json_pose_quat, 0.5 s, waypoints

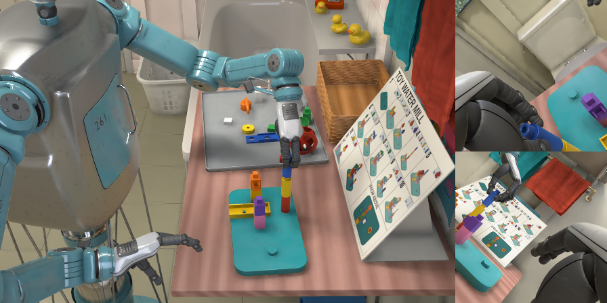R 310 -206 99, 60 30 -74, 66 34 67, 96, tips 15 -12 123, 21 106 124, 4 106 125. L 512 71 177, 1 -3 -100, -31 95 -3, 13, tips 16 -34 124, 22 -62 125, 4 -62 125. Base. Camera 578 -925 930, -16 79 -59, 98 18 -4
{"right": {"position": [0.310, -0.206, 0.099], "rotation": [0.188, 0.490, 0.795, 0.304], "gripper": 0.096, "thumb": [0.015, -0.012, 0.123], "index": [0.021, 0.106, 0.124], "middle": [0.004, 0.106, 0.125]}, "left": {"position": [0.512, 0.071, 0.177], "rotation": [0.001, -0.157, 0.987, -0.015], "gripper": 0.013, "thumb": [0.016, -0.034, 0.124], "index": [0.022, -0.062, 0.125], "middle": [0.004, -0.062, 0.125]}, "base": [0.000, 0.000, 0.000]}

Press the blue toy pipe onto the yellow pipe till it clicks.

{"left": {"position": [0.512, 0.071, 0.168], "gripper": 0.000, "thumb": [0.019, -0.058, 0.114], "index": [0.020, -0.047, 0.119], "middle": [0.005, -0.053, 0.121]}}
